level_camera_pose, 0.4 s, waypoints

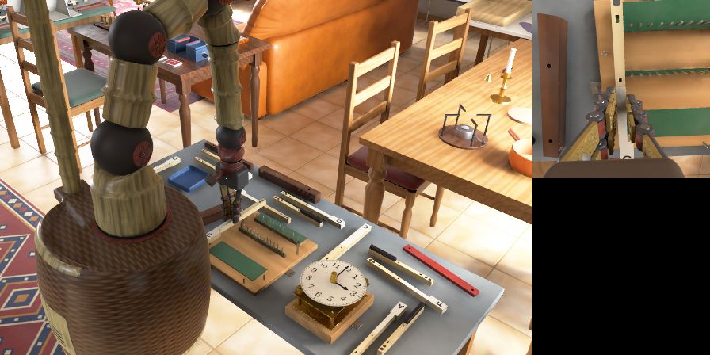R -82 1007 1337, 1 100 0, 74 0 -67, 12. Base. Camera 1095, 1 54 84, 100 -2 0
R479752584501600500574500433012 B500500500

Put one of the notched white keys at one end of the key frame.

R480753583501600500574500433000
